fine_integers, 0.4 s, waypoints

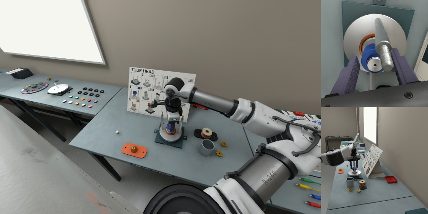R 578 158 96, 0 0 -100, 84 54 0, 50. Base. Camera 243 39 544, 65 35 -68, 47 -88 0
57759,15798,9584,15014,27546,13,4979,0,0,0

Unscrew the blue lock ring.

58023,15833,9601,26119,17392,-51,4979,-2,-8,0
